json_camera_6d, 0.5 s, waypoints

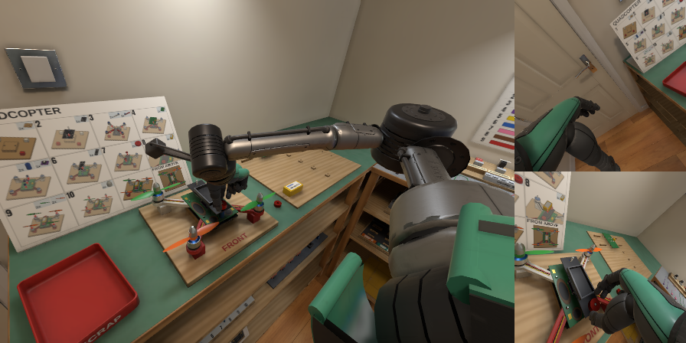R -84 67 509, -10 81 58, 21 -56 80, 30, tips 15 25 125, 24 69 126, 7 70 126, -10 41 66, -21 40 59. L -484 164 58, -11 84 53, 70 44 -56, 96, tips 15 12 123, 21 -106 124, 4 -106 125, -13 -107 122, -28 -104 102. Base. Head -46 26. Camera 1304, 10 -85 -52
{"right": {"position": [-0.084, 0.067, 0.509], "rotation": [-0.972, -0.202, 0.117, 0.212, -0.555, 0.804], "gripper": 0.030, "thumb": [0.015, 0.025, 0.125], "index": [0.024, 0.069, 0.126], "middle": [0.007, 0.070, 0.126], "ring": [-0.010, 0.041, 0.066], "little": [-0.021, 0.040, 0.059]}, "left": {"position": [-0.484, 0.164, 0.058], "rotation": [0.702, -0.308, 0.642, 0.703, 0.441, -0.557], "gripper": 0.096, "thumb": [0.015, 0.012, 0.123], "index": [0.021, -0.106, 0.124], "middle": [0.004, -0.106, 0.125], "ring": [-0.013, -0.107, 0.122], "little": [-0.028, -0.104, 0.102]}, "base": [0.000, 0.000, 0.000], "head": [-0.798, 0.455]}

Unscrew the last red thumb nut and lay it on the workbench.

{"right": {"position": [-0.086, 0.071, 0.512], "rotation": [-0.447, -0.500, 0.742, 0.894, -0.230, 0.384], "gripper": 0.030, "thumb": [0.015, 0.025, 0.124], "index": [0.024, 0.068, 0.125], "middle": [0.007, 0.070, 0.125], "ring": [-0.010, 0.040, 0.066], "little": [-0.021, 0.039, 0.060]}, "left": {"position": [-0.483, 0.165, 0.058], "rotation": [0.698, -0.315, 0.644, 0.709, 0.429, -0.559], "gripper": 0.096, "thumb": [0.015, 0.012, 0.123], "index": [0.021, -0.106, 0.124], "middle": [0.004, -0.106, 0.125], "ring": [-0.013, -0.107, 0.122], "little": [-0.028, -0.104, 0.102]}, "base": [0.000, 0.001, 0.000], "head": [-0.796, 0.455]}
